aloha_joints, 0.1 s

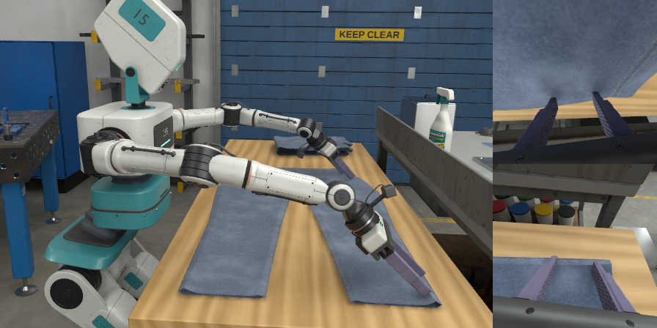R joints 96 27 -122 36 -76 33 18, 814 -382 23, 72 -7 -69, -10 -100 0, 65. L joints 92 45 -101 58 65 -48 48, 747 463 22, 65 25 -72, -36 93 0, 65. Torso joints 216. Base. Camera 521 -1308 517, -9 96 -26, 99 10 1
[1.607, 0.779, -1.766, 1.013, 1.138, -0.841, 0.829, 0.51, 1.669, 0.477, -2.125, 0.629, -1.331, 0.568, 0.318, 0.51, 0.216, 0.000, 0.000, 0.000]

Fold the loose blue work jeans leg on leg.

[1.602, 0.778, -1.766, 1.010, 1.137, -0.837, 0.831, 0.51, 1.664, 0.475, -2.124, 0.625, -1.331, 0.565, 0.316, 0.51, 0.216, 0.000, 0.000, 0.000]
